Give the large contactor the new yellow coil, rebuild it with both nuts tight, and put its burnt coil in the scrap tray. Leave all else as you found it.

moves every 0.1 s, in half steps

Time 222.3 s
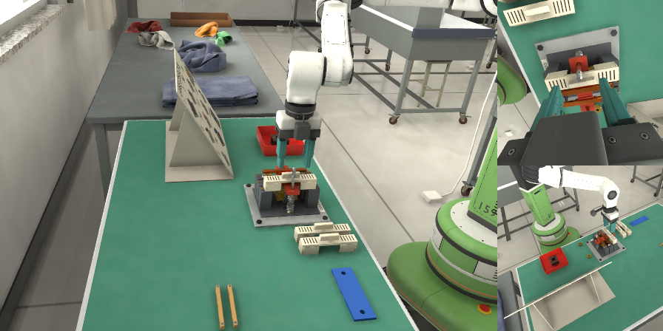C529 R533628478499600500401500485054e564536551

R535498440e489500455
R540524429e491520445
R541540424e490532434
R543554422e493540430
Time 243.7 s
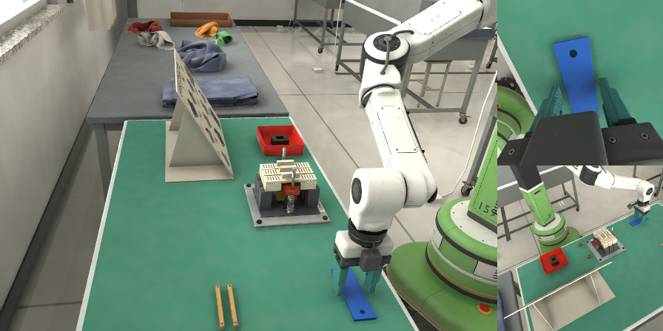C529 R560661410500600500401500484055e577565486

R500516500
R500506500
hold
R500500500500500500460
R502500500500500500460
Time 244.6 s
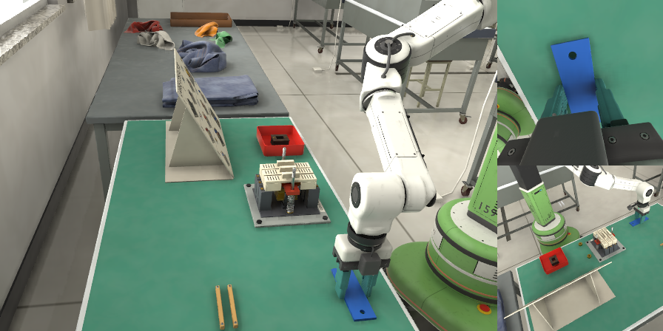C529 R560662410500600500401500485043e578566486

R500500500500500500490
R500500500500500500490
R500500502500500500490
hold
hold
R500500500
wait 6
R500502500
hold
hold
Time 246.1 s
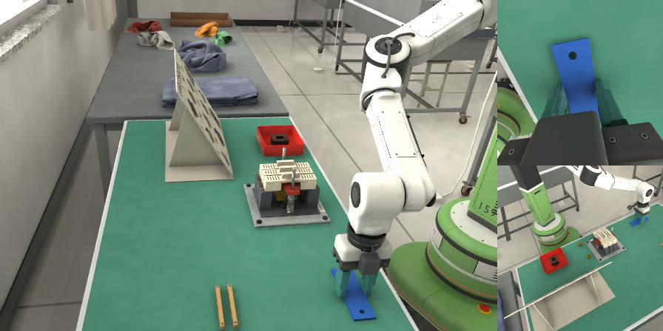C529 R560662410499600500401499485043e578566486

R500476502e488482503
R499450504e477464514
R495430512e470456528
R493426522e466456539
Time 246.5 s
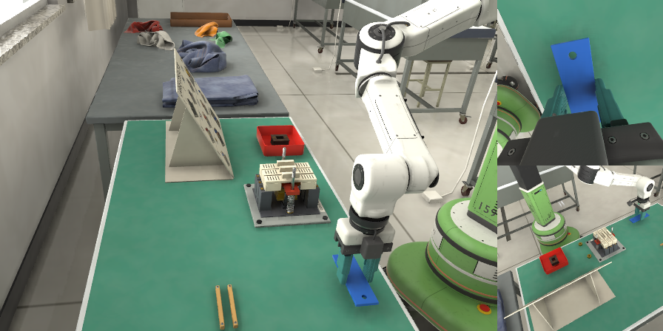C529 R559652411499600500401499485043e574560489

R485424539e463452552
R480430554e464456562
R473440574e464460581
R468450588e468464590
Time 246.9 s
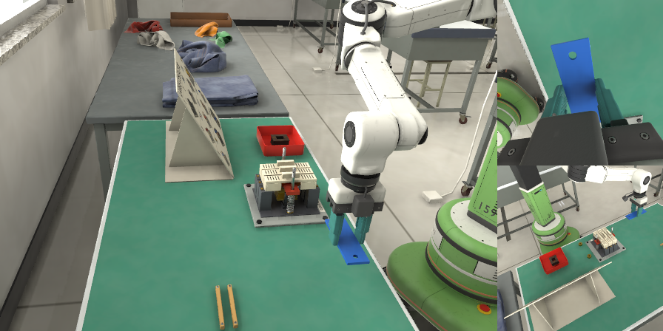C529 R555638424499600499401499485043e566551503

R464458597e473466595
R463462602e480468597
R463464603e487466600
R463464602
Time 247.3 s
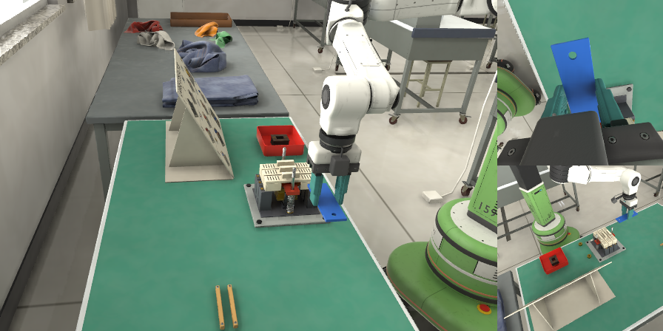C529 R547630446499600499401499485043e562544524

R463464602
R463464602e505470589
R463462602e507462583
R462464600
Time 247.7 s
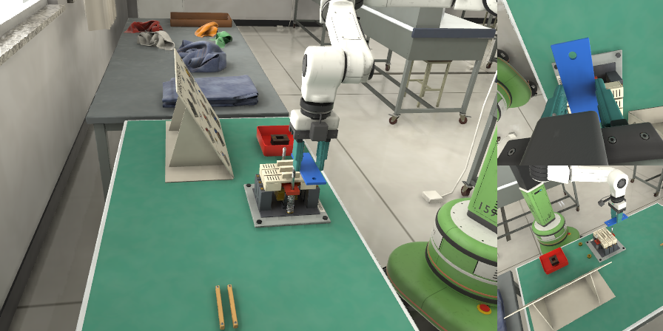C529 R539622467499600499401499485043e562537544

R464468597
R466472590
R474500570e516490548
R481526550
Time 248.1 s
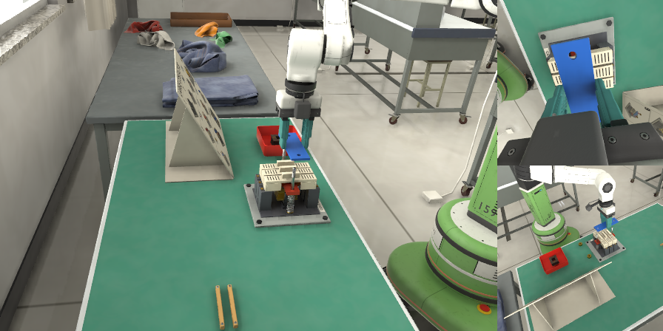C529 R532620484500600499401500485043e566533558

R490540525502500500500
R498540509
R500522500
R500506500
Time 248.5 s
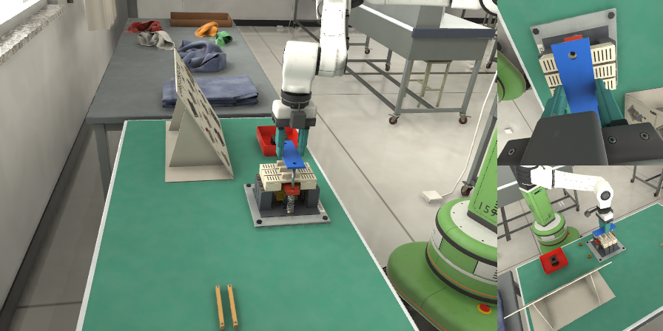C529 R531626487500600500401500485043e567537559

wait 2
R500502502
R500506502500502500500
R500508502
R500510500
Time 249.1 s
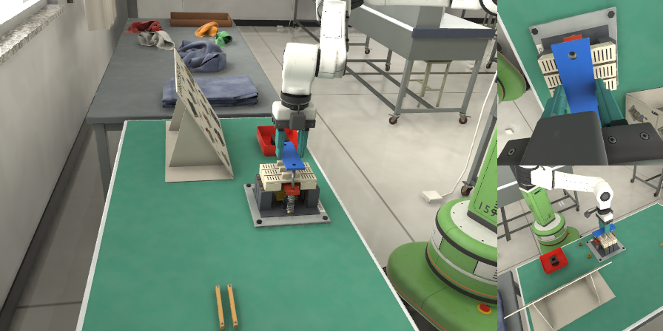C529 R531627487500600500401500485043e567538559

R500510500
R500510500
R500508500
R500508500
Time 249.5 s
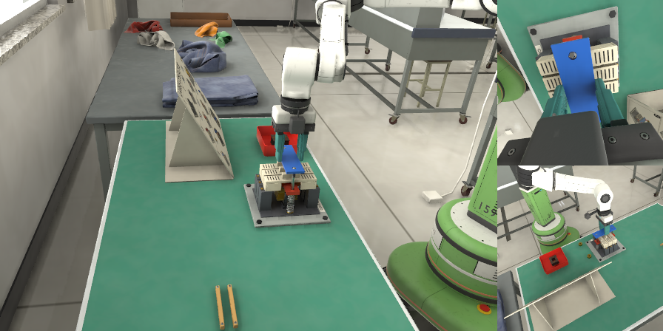C529 R531630487500600500401500485043e567539559

R500508500
R500510500
R500510500
R500510500
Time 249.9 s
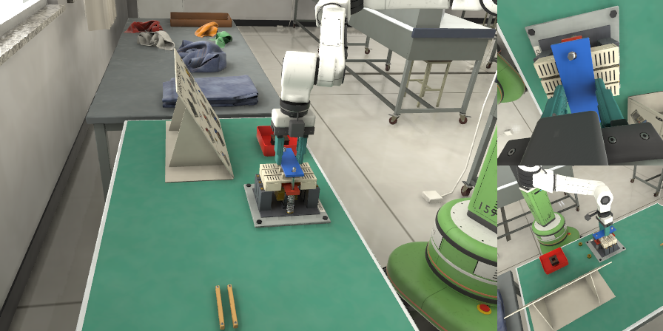C529 R531632487500600500401500485043e567541558

R502508500
R502508500
R500510500
R498510500
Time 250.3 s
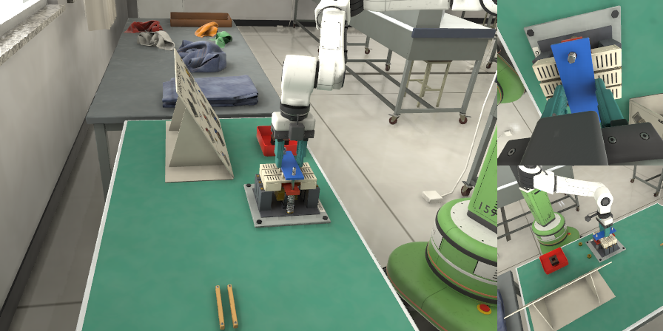C529 R531634487500600500401500485043e567542558

R500506502
R500500500
hold
hold
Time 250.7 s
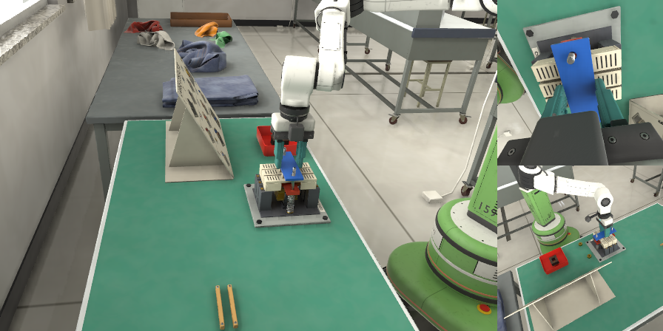C529 R531634487500600500401500485043e567543558

R500500502
hold
hold
R500500500500500500514
R500500502500500500512
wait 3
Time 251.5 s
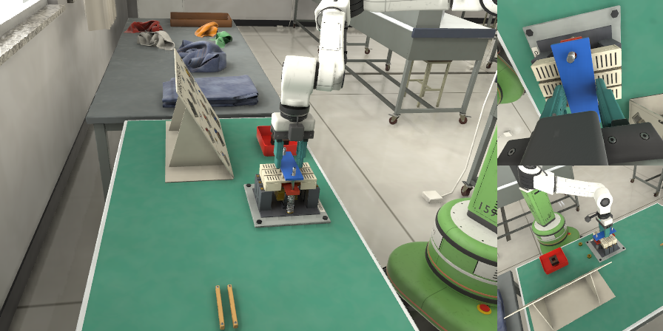C529 R531634487500600500401500485049e567543558

hold
R502498500
R502480500
R503456503500496500483
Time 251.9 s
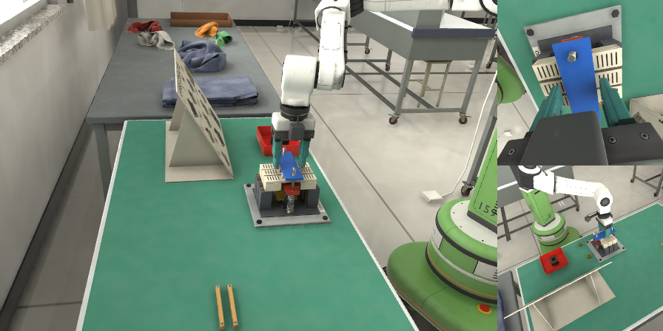C529 R531633487500600500401500485055e567542559

R508448517500482500500
R516454531500466500500
R524476550500446500500e517464545
R534498564501430498500
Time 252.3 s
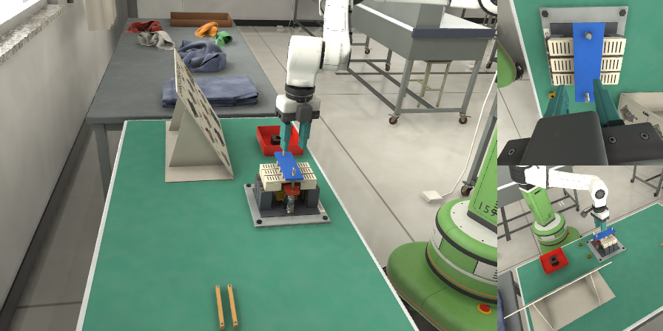C529 R534624493499600500408499462038e570534566

R538510571501422498500
R538512573500418500500
R538516573500418500500e534482558
R538520571500420500500e534482549
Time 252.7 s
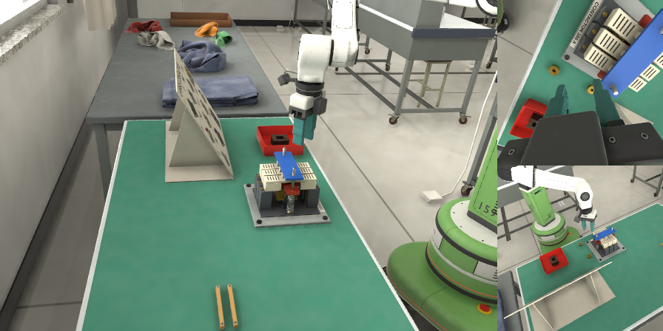C529 R543627508500600500444500417038e577531579

R535536568500424500500e531492544
R533558562500430500500
R523574546500448500500
R515582527500470500500
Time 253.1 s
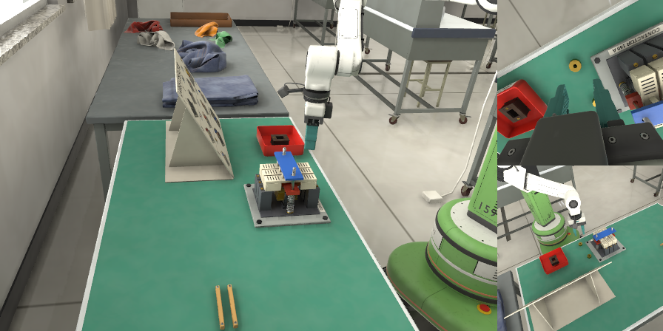C529 R549638521500600500490500400038e582533586

R507568513500486500500
R503548503
R500524500
R500508498
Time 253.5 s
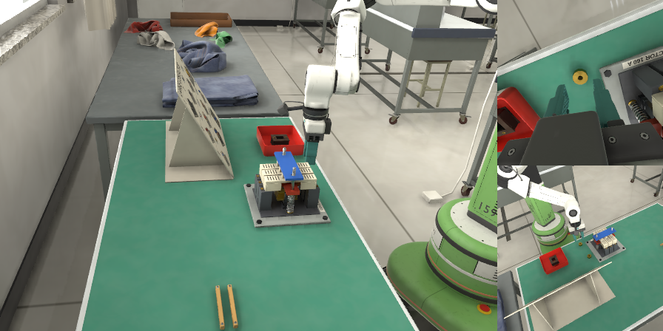C529 R550649523500600500497500400038e583541586

hold
R500500500
hold
R500514500
R500530500
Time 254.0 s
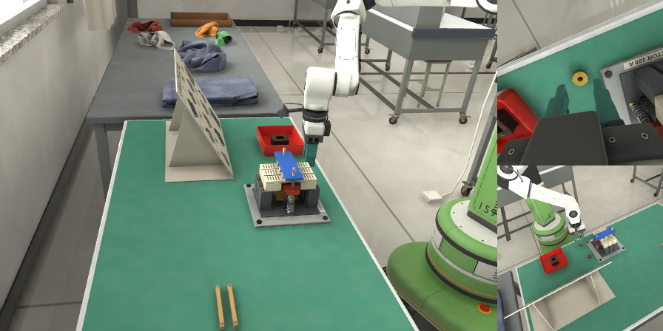C529 R550651523500600500497500400038e583542585

R500542500e503542495
R499544502e513556501
R500540502e515552503
R500530500e507534496
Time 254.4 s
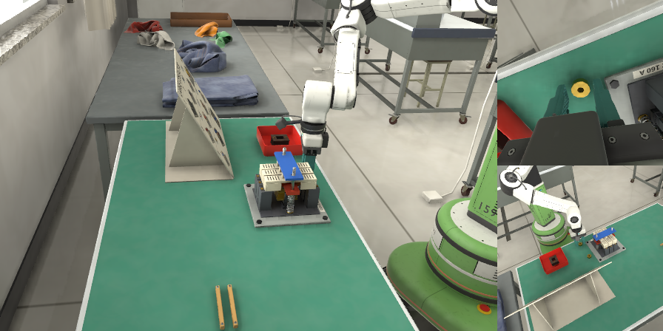C529 R550660523500600500497500400038e584552585

R502520500
hold
R500500500
R500498500500500500462
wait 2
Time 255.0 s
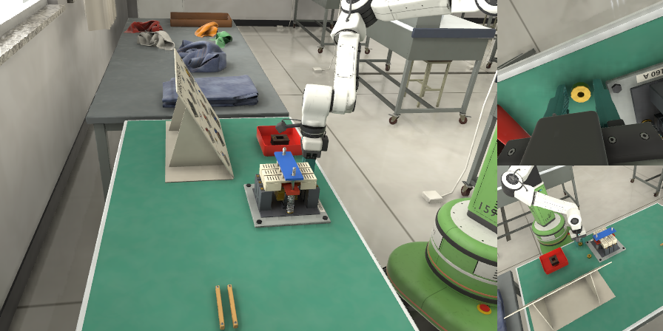C529 R550662523500600500497500400037e585554584

R500500500
hold
hold
hold
hold
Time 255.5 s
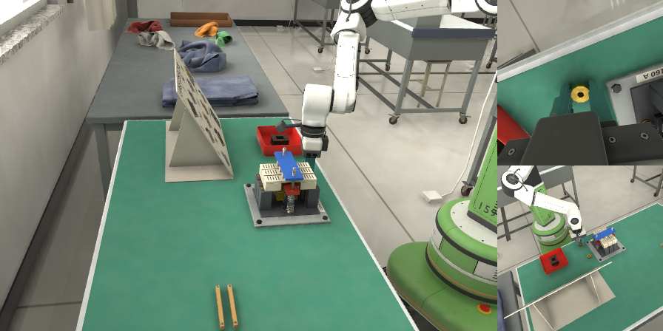C529 R550662523500600500497500400027e585554584

R500478500
R500456500
R500440500
R500436500
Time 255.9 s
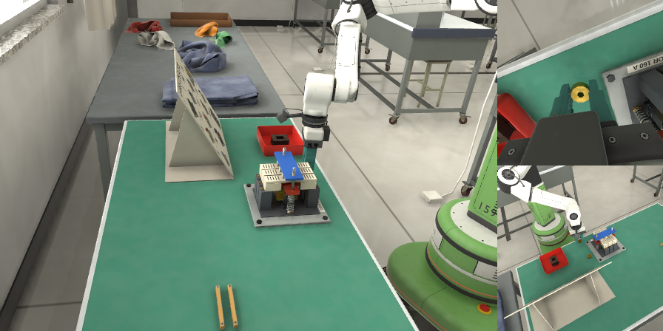C529 R550652523500600500497500400027e585549586

R500434500
R500436498
R498434492502496500500
R494432485502490500500
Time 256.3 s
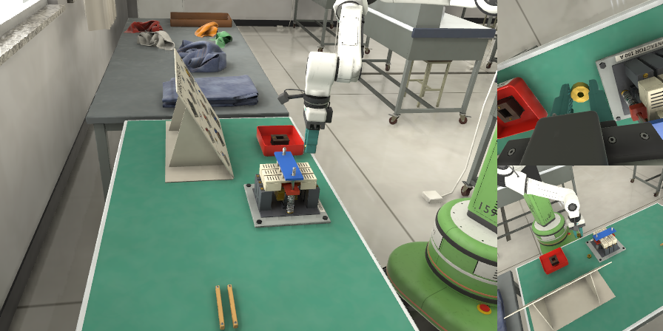C529 R549638522500600500499500400027e584538588

R491432471500482498500
R487436456500472498500
R481448439500462500500
R475464424500452500500
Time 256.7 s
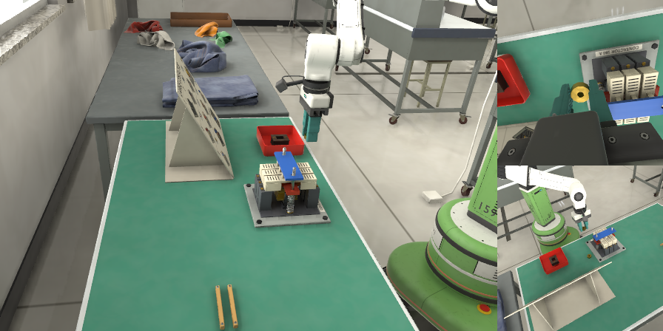C529 R546626511500600500522500402027e579529583

R471480412500446500500
R469492405500442500500e451496417
R466498403500440500500e454498410
R466500403500438500500
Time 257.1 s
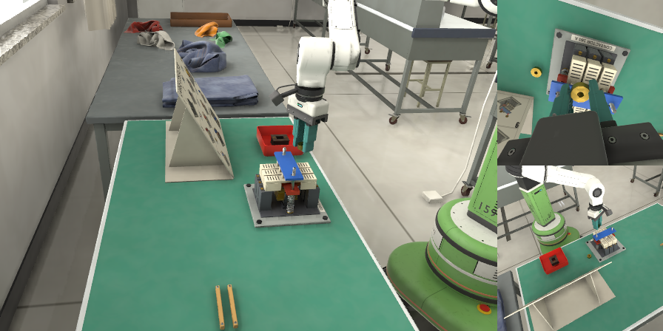C529 R539625491500600500561500421027e569528565

R470500409498442500500
R475502420498450500500
R479500439500462502500
R488500460500474502500
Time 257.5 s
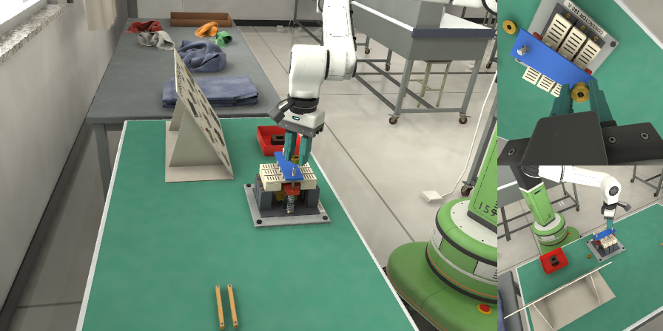C529 R534625476500600500584500445027e564531549

R493500479
R499500494498496500500
R500498500
R500498502500500500500
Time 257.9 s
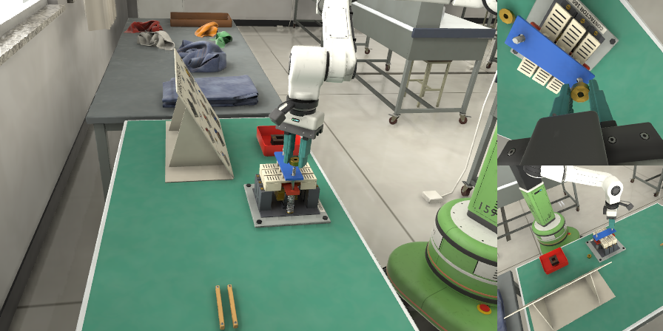C529 R533625474500600500586500448027e563531547

R500500500
R500504500
R502508500
R502510500
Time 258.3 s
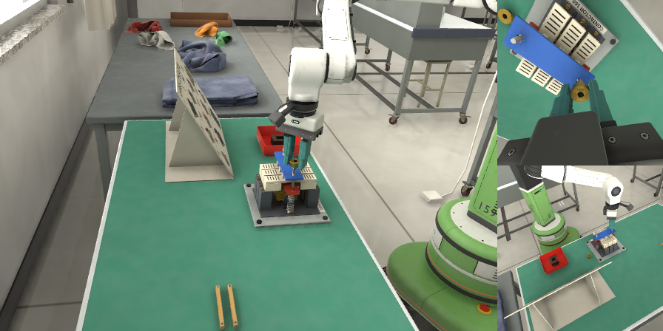C529 R534627474500600500586500448027e563532547

R500512500
R500510502e500502498
R500510502e499498496
R500510500
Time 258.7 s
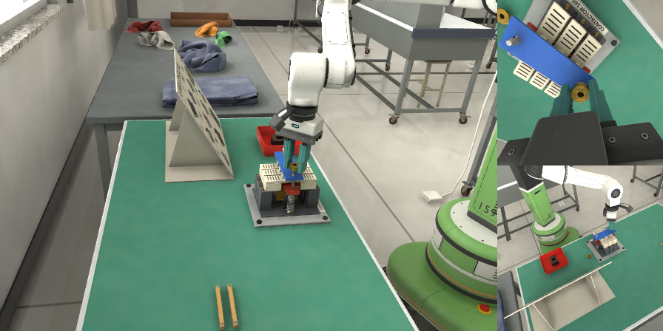C529 R534629474500600500586500448027e563533546

R500510500
R500510500
R500510500
hold
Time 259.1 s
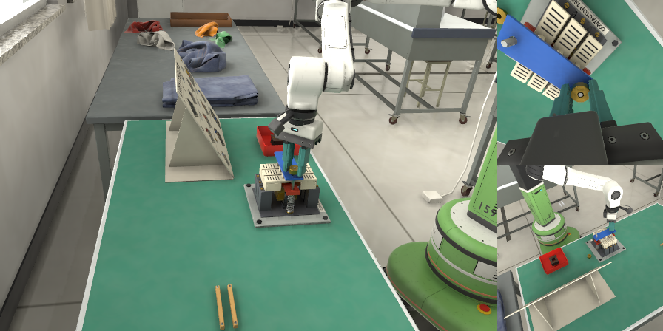C529 R533631474500600500586500448027e563534546

R500498500
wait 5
R500498500500546500500
R500500500500592500500e500510502
R500500500500610500500
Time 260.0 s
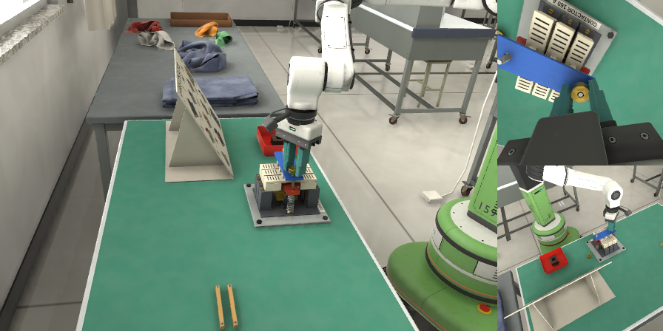C529 R534631474500600500564500424027e563535546

R500500502500610500500e501512504
R500500502500610500500
R500500502500612500500e500510502
R500500502500612500500
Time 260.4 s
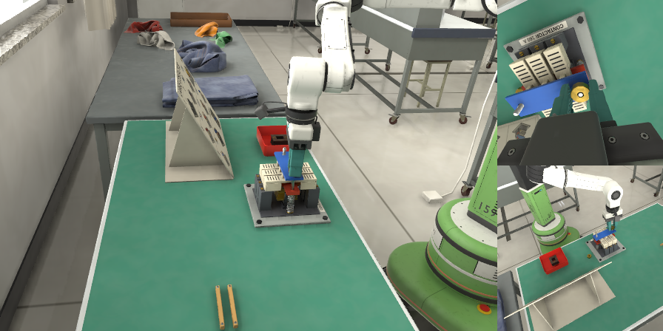C529 R534631474500600500489500401027e563538547

R502500500500612500500
R502500501500612500500e504516507
R502500501500610500500
R500500502500610500500e503512505
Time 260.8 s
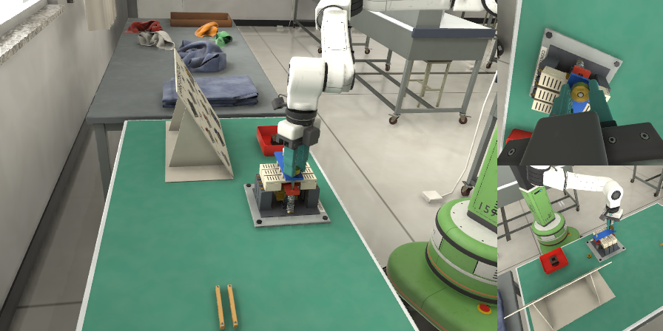C529 R533631474500600500420500440027e564541548

R500500502500612500500
R500500502500612500500e504516507
R502500501500612500500
R502500501500612500500e503516505
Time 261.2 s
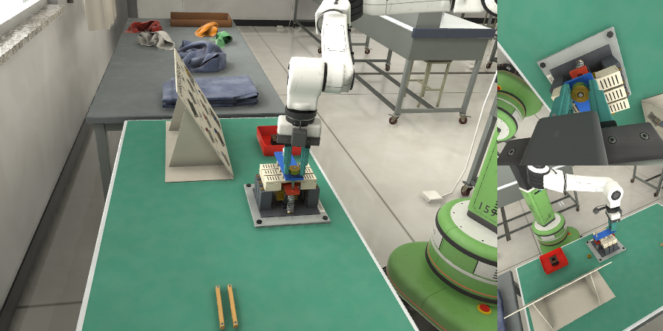C529 R533631474500600500402500518027e565545549

R502500501500612500500
R502500501500612500500
R502500501500612500500e505520505
R502500501500610500500
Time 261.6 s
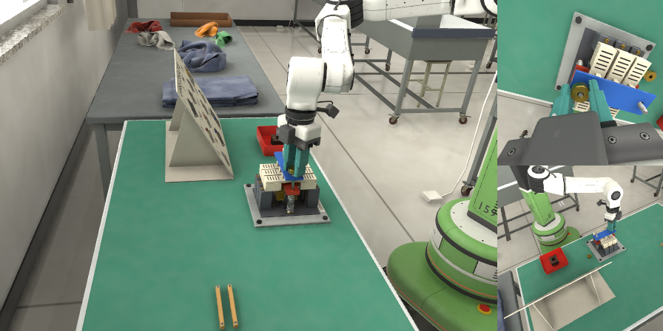C529 R533631474500600500446500584027e566549550

R502500501500610500500
R502500501500612500500e507526504
R502500501500612500500
R502500501500612500500e509528504
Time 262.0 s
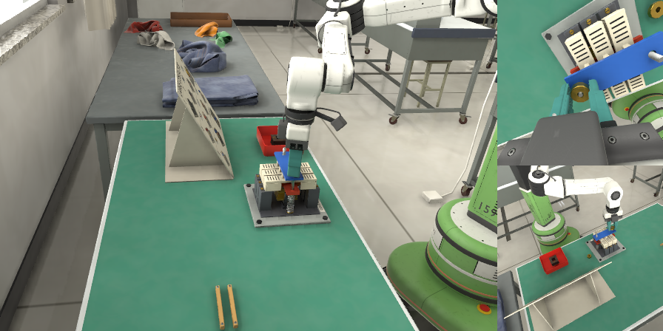C529 R533631474500600500525500597027e567555551

R502500501500612500500
R502500500500610500500e511530502
R502500500500604500515
R502500500500566500509e504512499
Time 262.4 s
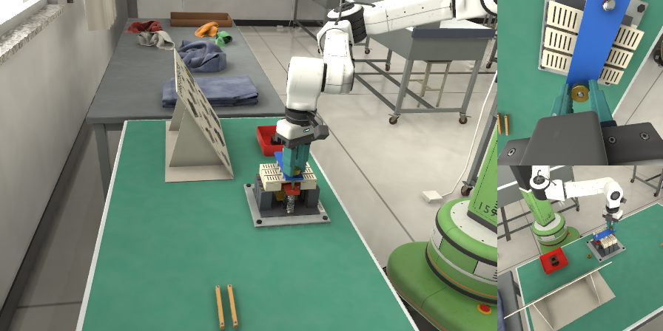C529 R533631474500600500587500550027e569561551

R502500500500524500500
R502500500500504500500
hold
hold
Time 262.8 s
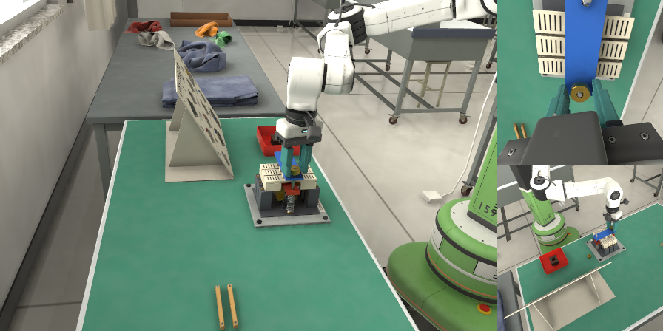C529 R534631474500600500592500540036e569561551

R500500500500492500500
R500500500500454500500
R500498500500412500500e492476502
R500498500500392500500
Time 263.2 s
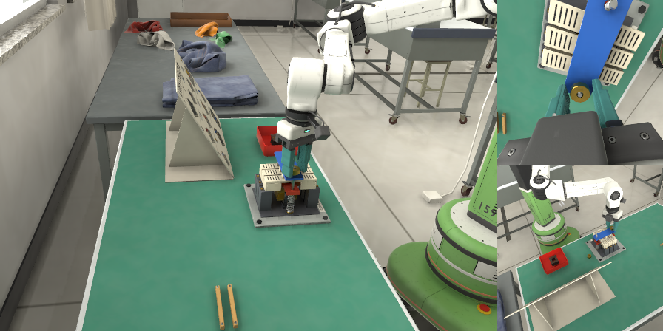C529 R534631474500600500574500567036e569559551

R500498500500388500500e492470500
R500500500500388500500
R500500502500388500500e491470498
R500500500500388500500
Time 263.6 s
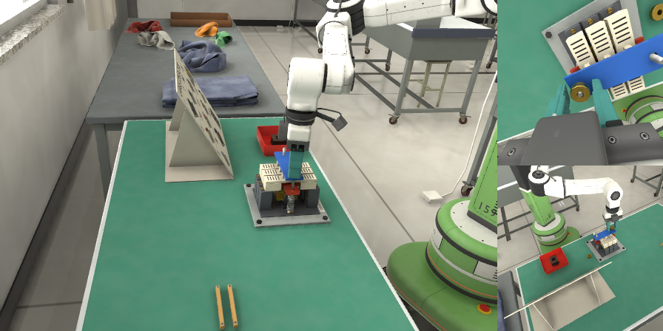C529 R534631474500600500501500600036e567553551

R500498500500388500500e493474498
R500498500500388500500
R500498502500390500500e492472494
R500498500500388500500
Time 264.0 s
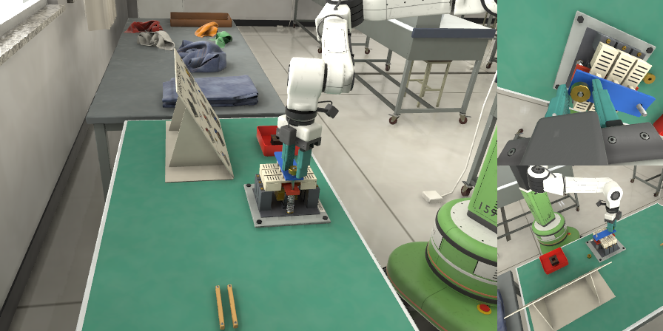C529 R533631474500600500428500569036e565548550

R502498500500388500500
R502500500500388500500e494478491
R500500500500388500500
R500498500500388502500
